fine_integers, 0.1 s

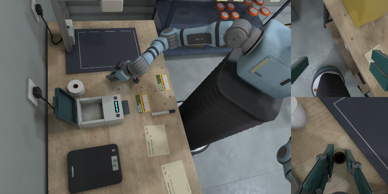R 354 -594 954, 9 -54 -84, -99 -16 0, 24. L 565 206 1070, 30 -15 -94, 27 -93 24, 120. Camera 755 -302 1800, -43 -10 -90, -54 82 17
35444,-59397,95430,20565,-17456,6138,2377,56508,20569,107029,28758,4515,4158,12000

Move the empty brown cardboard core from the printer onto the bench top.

35462,-59415,94603,20573,-17450,6168,1802,56519,20580,107024,28757,4517,4159,12000
